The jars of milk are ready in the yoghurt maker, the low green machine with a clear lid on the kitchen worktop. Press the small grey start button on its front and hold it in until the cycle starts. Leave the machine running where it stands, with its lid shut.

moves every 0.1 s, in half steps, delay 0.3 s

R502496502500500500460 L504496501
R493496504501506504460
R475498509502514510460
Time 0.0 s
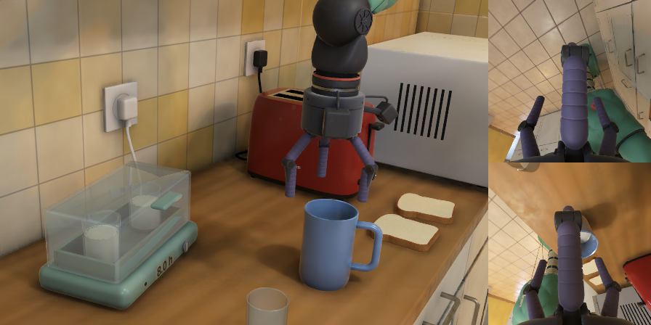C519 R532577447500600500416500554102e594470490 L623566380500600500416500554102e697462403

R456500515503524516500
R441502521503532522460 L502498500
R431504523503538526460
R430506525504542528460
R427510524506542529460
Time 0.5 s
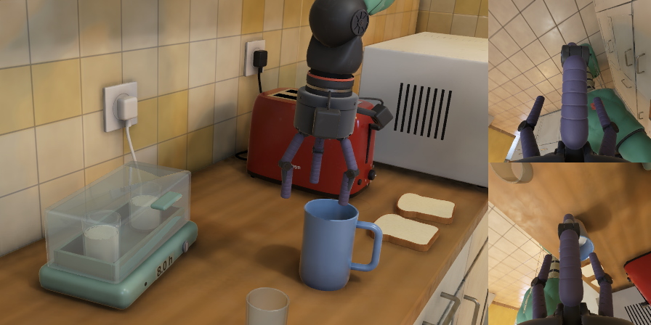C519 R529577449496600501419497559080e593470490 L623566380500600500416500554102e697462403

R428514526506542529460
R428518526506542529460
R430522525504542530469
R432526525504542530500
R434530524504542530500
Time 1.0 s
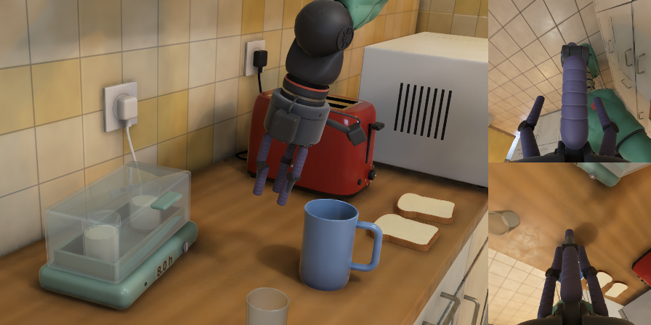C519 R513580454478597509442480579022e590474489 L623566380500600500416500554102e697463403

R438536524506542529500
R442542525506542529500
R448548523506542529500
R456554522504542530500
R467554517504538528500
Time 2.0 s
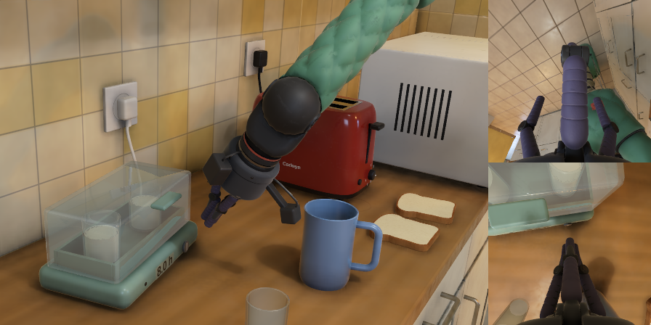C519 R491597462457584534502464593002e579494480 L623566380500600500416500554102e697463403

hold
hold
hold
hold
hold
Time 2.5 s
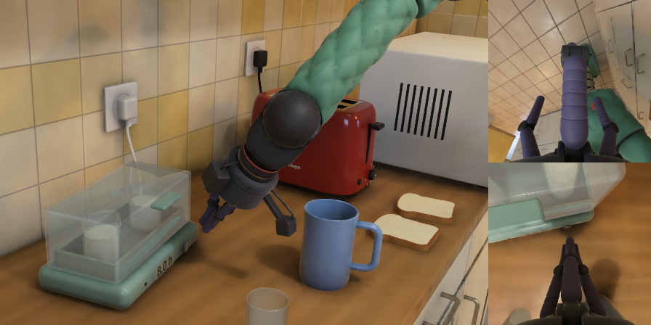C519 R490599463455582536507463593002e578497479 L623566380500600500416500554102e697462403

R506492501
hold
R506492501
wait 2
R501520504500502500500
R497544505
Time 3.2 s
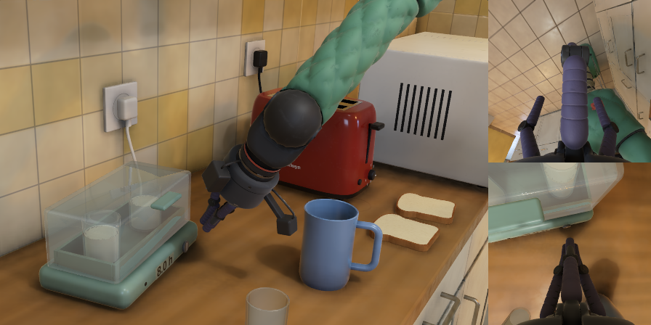C519 R491599463455582536507463593002e578497479 L623566380500600500416500554102e697463403

R492564510
R484564512500502500500
R484550514
R483532514
R486516513
R490506510
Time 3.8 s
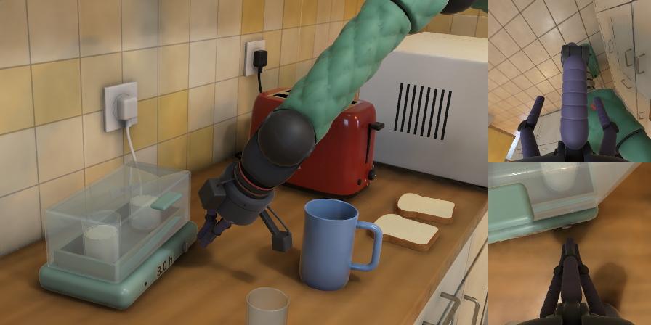C519 R490606464456582537508463593002e576503478 L623566380500600500416500554102e697463403

hold
R497496505
R498494502
R498494502
R498496502
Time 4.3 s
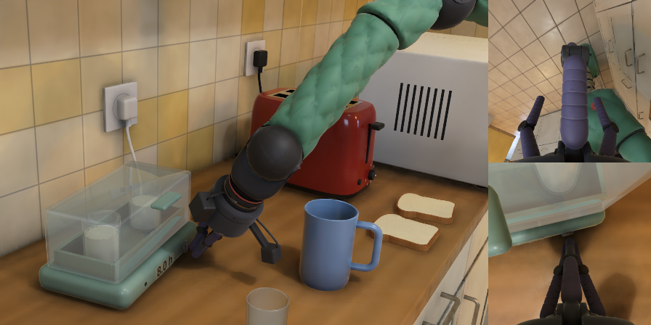C519 R486612466456582537508463593002e574508478 L623566380500600500416500554102e697462403

R498496502
R498496502
R498496502
hold
R500496502
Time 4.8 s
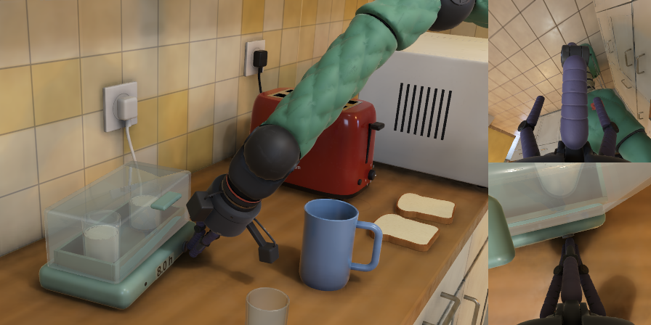C519 R485612466456582537508463593002e573509478 L623566380500600500416500554102e697463403

hold
hold
R515490495
R528478486
R539450479
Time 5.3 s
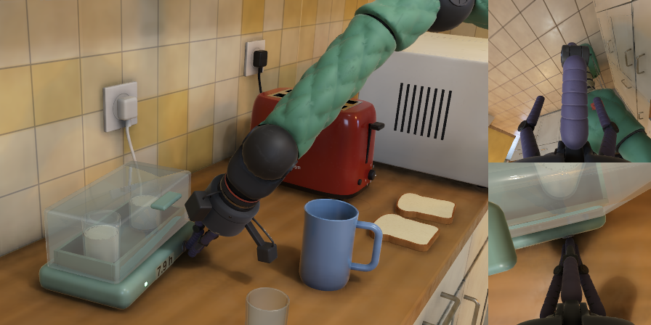C519 R485612467456582537508463593002e573509478 L623566380500600500416500554102e697463403

R542420477
R540398477
R538392478
R533400481
R527416484
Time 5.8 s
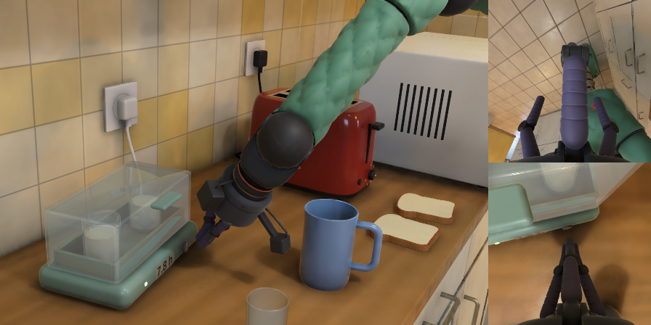C519 R490605463456582537508463593002e576503478 L623566380500600500416500554102e697463403

R518444490
R511468496
hold
hold
hold
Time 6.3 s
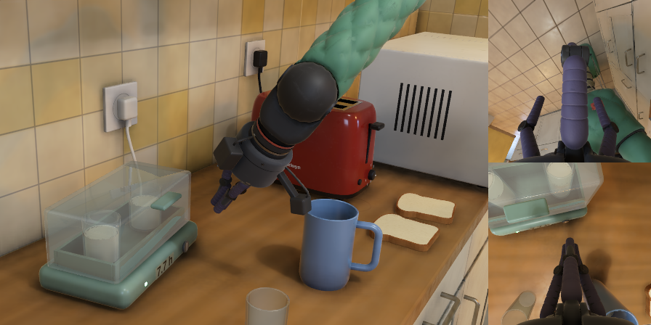C519 R495589460456582537508463593002e582490479 L623566380500600500416500554102e697463403

R504496501500500502540
R502496502500500502540
R502496502500500500540
R502496502500500500540
R502496502500500500540
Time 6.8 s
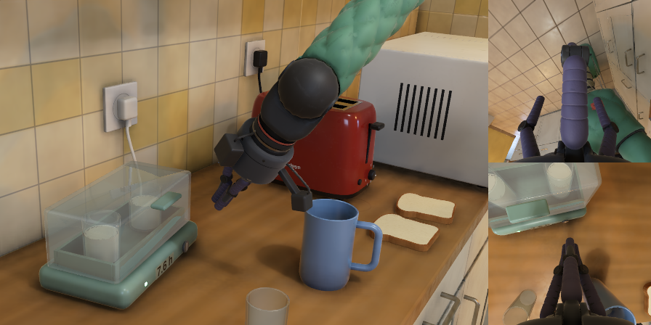C519 R495588460456582537509463592002e583489479 L623566380500600500416500554102e697463403

R504496501500500500540
R504496499500500500540
R504494499500500500540
R502494500500500500540
R502496502500500500540
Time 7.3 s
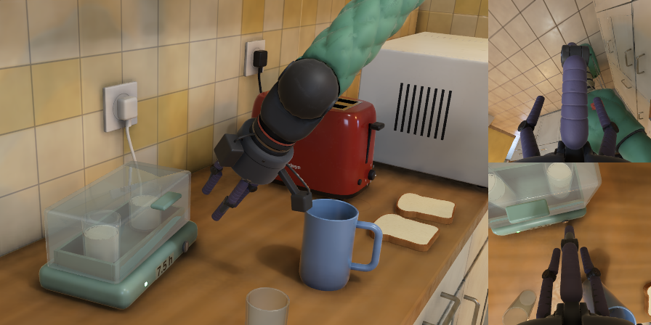C519 R495588460456582537508463592042e583490479 L623566380500600500416500554102e697463403

R502496502498500500523
hold
hold
hold
hold
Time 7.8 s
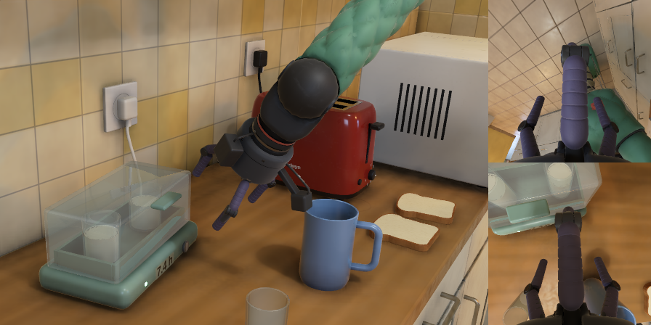C519 R495588460456582537508463593100e583489479 L623566380500600500416500554102e697463403

hold
hold
hold
hold
hold
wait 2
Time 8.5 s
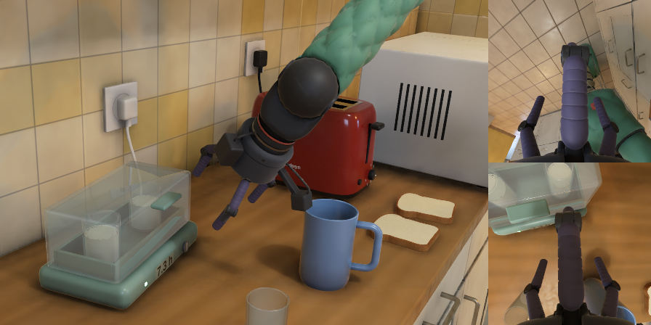C519 R495588460456582536508464593100e583489480 L623566380500600500416500554102e697463403

hold
hold
hold
hold
hold
hold
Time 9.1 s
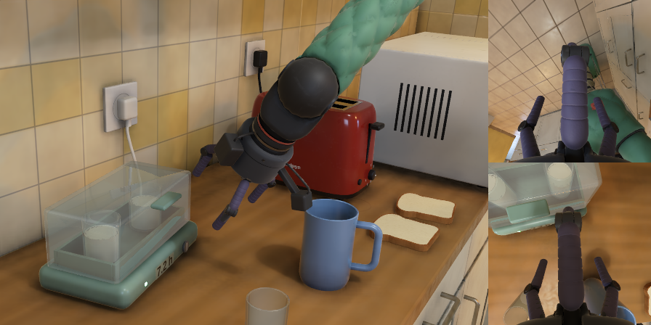C519 R495588460456582536508464593100e583489480 L623566380500600500416500554102e697463403

done
